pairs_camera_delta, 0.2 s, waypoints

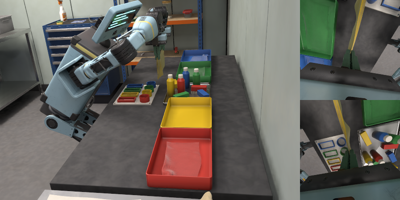R 41 -233 1636, 9 92 39, 98 -2 -19, 3. L 76 -314 1818, 9 91 40, -98 1 19, 2. Base. Camera 618, -8 -92 -39

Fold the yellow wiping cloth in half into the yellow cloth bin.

R: position x=+0 y=+1 z=-1 grip=+3 | L: position x=+0 y=+0 z=-1 rotation rx=+0.2 ry=+0.0 rz=+0.0 grip=-2 | base forward=-1 left=-27 turn_left=+0.0
